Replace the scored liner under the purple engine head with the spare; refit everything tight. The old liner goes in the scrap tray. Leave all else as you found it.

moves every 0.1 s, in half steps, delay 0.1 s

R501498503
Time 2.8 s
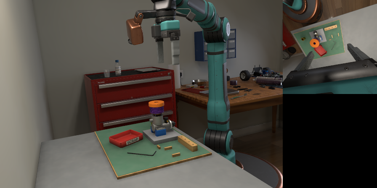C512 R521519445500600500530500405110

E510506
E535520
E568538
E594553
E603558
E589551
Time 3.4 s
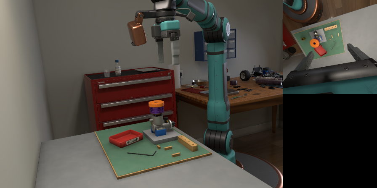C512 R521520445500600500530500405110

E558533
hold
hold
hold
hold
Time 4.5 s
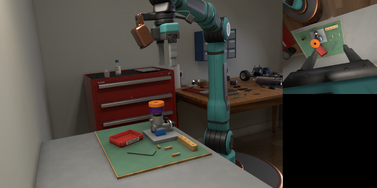C512 R520522447500600500530500405080

R469594576
R466602581
R467604584
R466600581499500502500
R471584571
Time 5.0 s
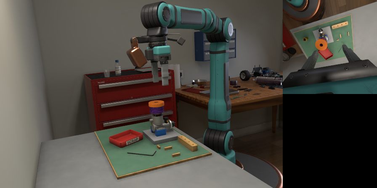C512 R514542462501600500530500405080

R479566554
R489540534
R494520519
hold
hold
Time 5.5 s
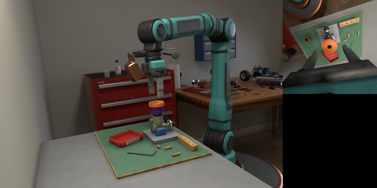C512 R511551469500600500530500405080

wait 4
R503496503
hold
hold
R503516503
R502534501
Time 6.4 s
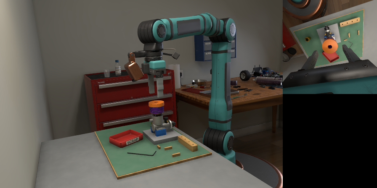C512 R511551469500600500530500405080

R502552501
R502554501
R501540503
hold
R501508503
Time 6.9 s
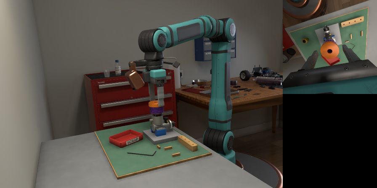C512 R511559469500600500530500405080

hold
hold
R502498501498500499460
R502498501498500499460
R501498503500500500460
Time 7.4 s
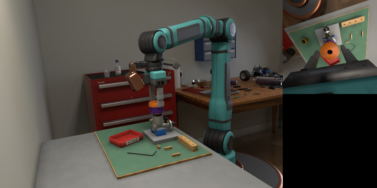C512 R511560469500600500530500405059

R502498501500500500490
R502498501500500500490
R502498501500500500490
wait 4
R502490501
R502482501
R502474501
R501474503
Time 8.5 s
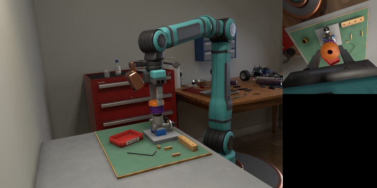C512 R511558469500600500530500405059

R501470503
R501468503
R501474503
hold
hold
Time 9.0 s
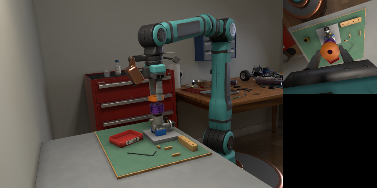C512 R511554469500600500530500405059

hold
hold
R490500484500518500500
R476500463500538500500
R456504432500566500500
R442510411500588500500
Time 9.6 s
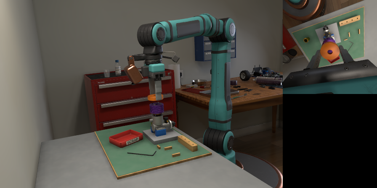C512 R509553466500600500521500402059

R433528400500600500500
R433550397498604500500
R435570399498602500500
R437584404498598500500
R437590406500596500500
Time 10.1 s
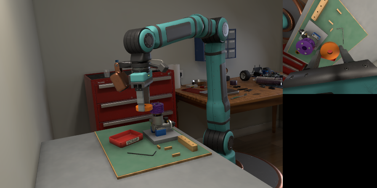C512 R497561448500600500459500409059

R438592409500594500500
R438592409500594500500
R442594412499590501500
R449590424499578502500
R460584442499560502500
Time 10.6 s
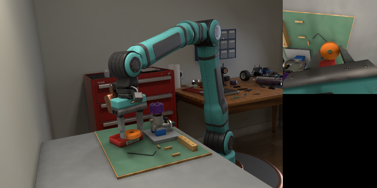C512 R485579430500600500414500449059

R476574465500540500500
R488562482
R496542492
hold
R500508500
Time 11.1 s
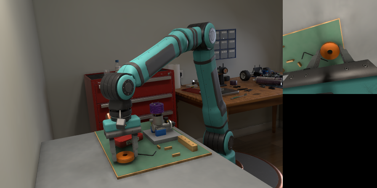C512 R481592424500600500405500469059

hold
hold
R501498503
hold
hold
hold
R501496503
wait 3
R501496503500500500521
hold
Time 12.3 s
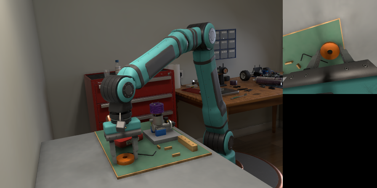C512 R481592424500600500405500469063

hold
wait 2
R501486503
R499470502
R505450504497492501500
R511434510497480501460
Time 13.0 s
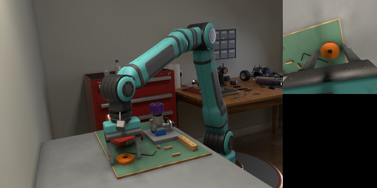C512 R481590423500600500405500469080

R527438519500452500460
R545456529500422500460
R559480536500398500461
R565496540500388500500
R561504538500396500500
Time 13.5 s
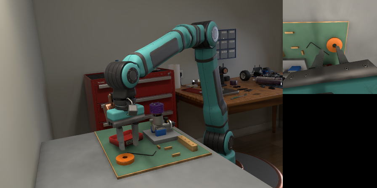C512 R487582427500600500424500435039

R549504533500412500500
R534504522500440500500
R520500514500464500500
hold
hold
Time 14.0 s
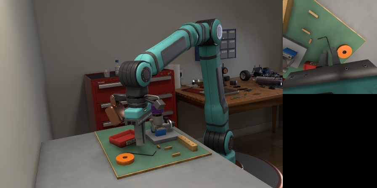C512 R495583432500600500463500407013

hold
hold
R501500504
R501518502
R501538502
R501554502
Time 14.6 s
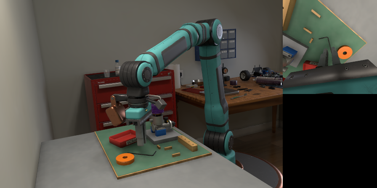C512 R495584432500600500464500407013

R501556502
R501542502
hold
hold
hold
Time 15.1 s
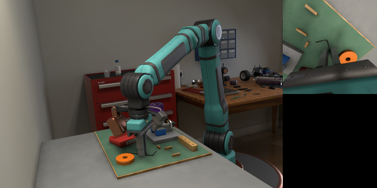C512 R495593432500600500464500407013

R501498502498502501487
hold
hold
R503500501500500500500
hold
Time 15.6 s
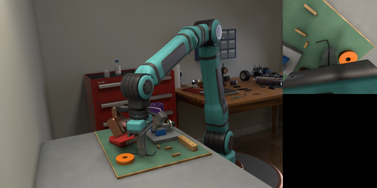C512 R495593432500600500463500407002

hold
R502484499500484500500
R501470497499464498500
R502462495499432496500
R501464491496404495500
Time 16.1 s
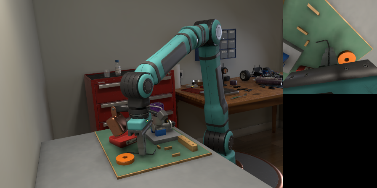C512 R495590431501600500477500403002

R504474489499382494500
R503484488499370494500
R503488488500364494500
R503492488499362494500
R503496488500362494500
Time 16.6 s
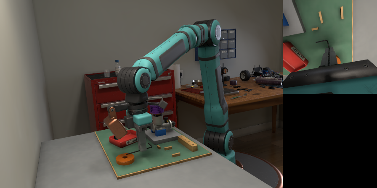C512 R495587429504600502555499416002

R502498489503362492500
R500500489506362494500
R500500490506362495500
R499500489505362497500
R499500488506362498500
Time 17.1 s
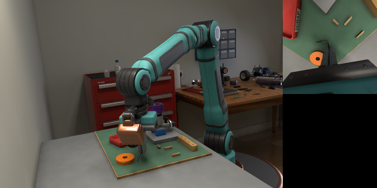C512 R495588427503600509600497490002

R497500488506362499500
R497502486508362501500
R497504487508364502500
R495506487507370503500
R498512489505388503500
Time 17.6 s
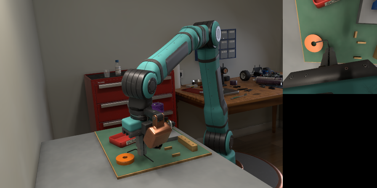C512 R494589424493599512570496571002

R499514490503412503500
R501512494501444502500
hold
hold
hold
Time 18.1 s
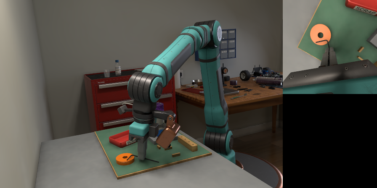C512 R494591422488599509538496592002

hold
hold
R501498502500498500511
hold
hold
hold
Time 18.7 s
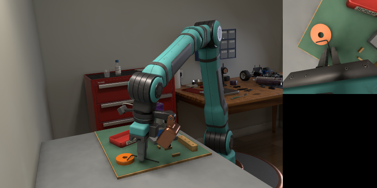C512 R494591422488599510537496593013

R501494502
R501478502
R501458502498500501500
R501444504490496495500
R502440506477490490500
R501454508465482482500
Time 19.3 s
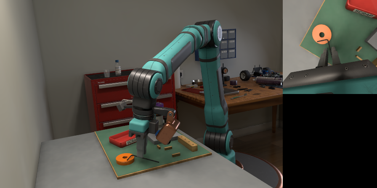C512 R494586422488599507536497593013

R503470507454478475500
R503486508447476470500
R505498509445478467500
R505500511446480466500
R505504511447482462500
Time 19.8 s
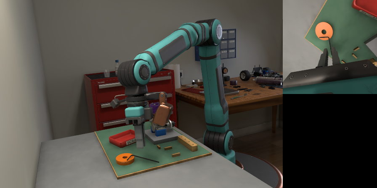C512 R495582423507597478524520595013

R505504511449486461500
R503502514454488462500
R503500512461492466500
R502500510470494472500
hold
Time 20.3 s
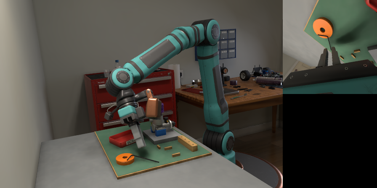C512 R495583425532582452524542587013

hold
hold
hold
hold
R499512496
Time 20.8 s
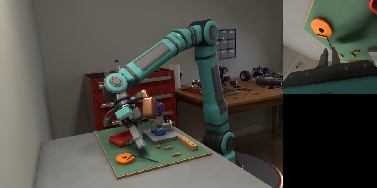C512 R495583426537577448526546585013

R495526489
R491536484
R489536484
R493524490
hold
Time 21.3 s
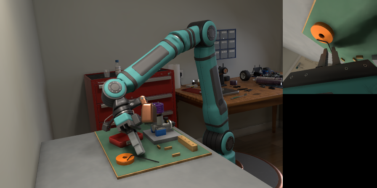C512 R494589423537577448526545585013

hold
hold
R501498502498502501487
hold
hold
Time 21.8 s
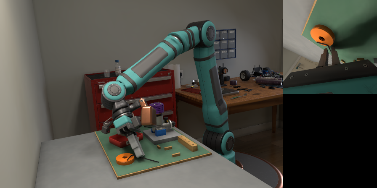C512 R494590423536577448526546585003

R501496502500500500500
hold
hold
hold
R503476503
R507458504501498504500
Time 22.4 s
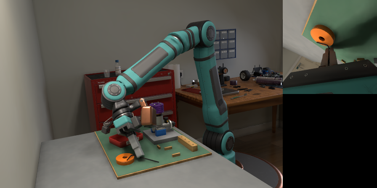C512 R494590423536577448526546585002

R521444508507496517500
R540444513512492532500
R557454517517490545500
R567462520522490554500
R572472522524490558500
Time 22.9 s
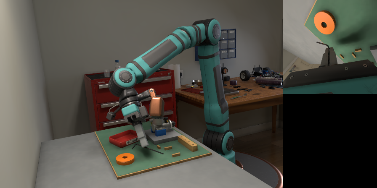C512 R501581424523586455514543589002

R572476523526492561500
R573476523525494562500
R571474522524496563500
R570472523523496564500
R572472523523498562500
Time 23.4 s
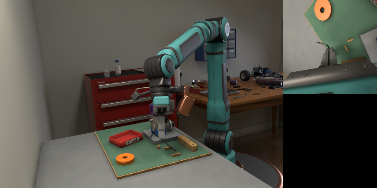C512 R514577428488595471496529596002

R571472521523500563500
R573474521521502562500
R570472521520504562500
R572472522518506562500
R570474520515508562500
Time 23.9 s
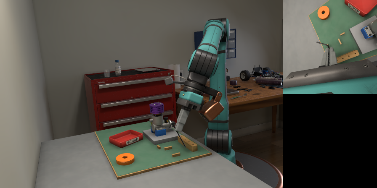C512 R526573432454587483489513599002

R568480518513510560500
R559488515510508551500
R547496513508508541500
R531500509505504527500
hold
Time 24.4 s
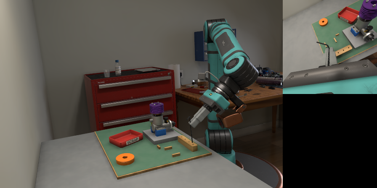C512 R538571435425566493492501600002

hold
hold
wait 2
R500500502
R500504502
R500508502
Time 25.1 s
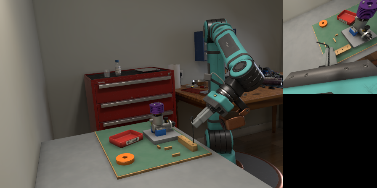C512 R539571435424565494492500600002

R500510502
R500512502
R500512502
R502512502
R502512502
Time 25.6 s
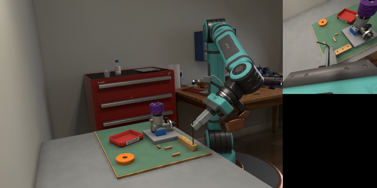C512 R538574435424565494492500600002

R502512502
R500512502
R500512502
R500512502
R502510502
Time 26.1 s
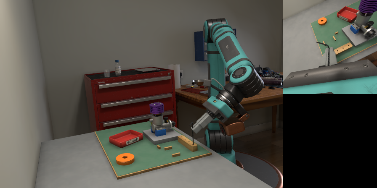C512 R538577435424565494492500600002

hold
hold
hold
hold
R502498502498500500528
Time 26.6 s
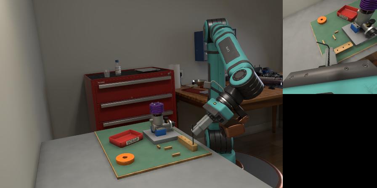C512 R538578435424565494492500600002

hold
hold
hold
R508490503500500500494
R522478504500502500500
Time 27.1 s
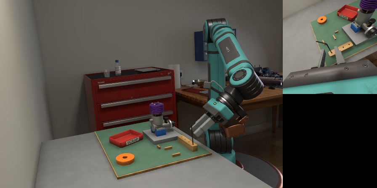C512 R538578435424565494492500600030

R528460506501516492500
R521440510500540478500
R509434511495568460500
R498442508491588448500
R492454505482600441500
